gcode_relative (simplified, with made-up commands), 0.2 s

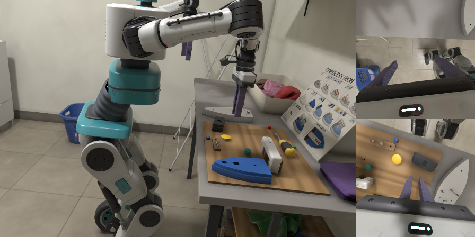R 433 -132 86, 0 0 -100, 5 100 0, 21. L 300 356 211, 0 0 -100, 0 -100 0, 128. Base. Camera 24 -1151 451, 16 92 -36, 99 -14 10

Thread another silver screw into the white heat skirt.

T1 G91 G1 X-14.9 Y-19.0 Z0.0 A0.2 B-0.3 C15.4 S21.2
